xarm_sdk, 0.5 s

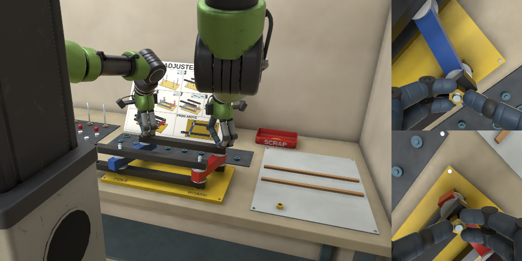R 546 -130 93, -7 -5 -100, -71 -70 8, 7, tips 0 -13 129, 12 12 131, -12 11 130. L 547 110 93, -6 -4 -100, 75 66 -7, 7, tips 0 15 128, 12 -9 131, -12 -10 131. Base. Camera -316 -300 496, 89 25 -38, 28 -96 2
right.set_servo_cartesian([545.8, -130.0, 93.4, 175.2, 0.8, -45.2])
right.set_gripper_position(47)
right.move_thumb(0.0, -12.6, 128.6)
right.move_index(11.5, 12.0, 130.6)
right.move_middle(-11.5, 11.0, 130.4)
left.set_servo_cartesian([547.3, 110.2, 92.6, -175.7, -0.5, 131.5])
left.set_gripper_position(50)
left.move_thumb(0.0, 15.2, 128.0)
left.move_index(11.5, -8.9, 130.6)
left.move_middle(-11.5, -9.7, 130.7)
base.move(0.0, 0.0, 0.0)

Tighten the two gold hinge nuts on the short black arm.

right.set_servo_cartesian([546.4, -130.3, 95.8, 175.9, -0.1, -64.3])
right.set_gripper_position(61)
right.move_thumb(0.0, -14.3, 128.7)
right.move_index(11.5, 13.6, 130.7)
right.move_middle(-11.5, 12.6, 130.5)
left.set_servo_cartesian([547.1, 110.9, 95.0, -175.9, -0.2, 112.4])
left.set_gripper_position(63)
left.move_thumb(0.0, 16.8, 128.1)
left.move_index(11.5, -10.4, 130.7)
left.move_middle(-11.5, -11.4, 130.9)
base.move(-0.2, 0.0, 0.0)
